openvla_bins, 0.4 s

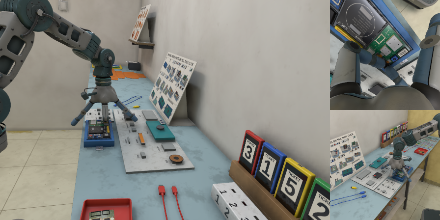R -241 55 930, -3 96 29, -27 -28 92, 7, tips 0 -13 127, 120 0 142, 0 14 127, -120 0 142. Camera 389, 11 -94 -31

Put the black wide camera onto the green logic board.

130 125 127 128 130 129 15 128 128 128 128 128 128 128 128 128 128 128 128
